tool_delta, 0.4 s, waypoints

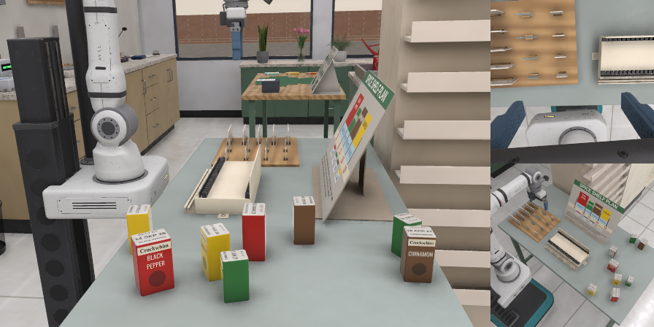R -23 94 1320, 0 100 0, -4 0 -100, 110. Base. Camera 418, -1 30 95, 100 2 0

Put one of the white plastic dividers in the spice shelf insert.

R499496504500500497457
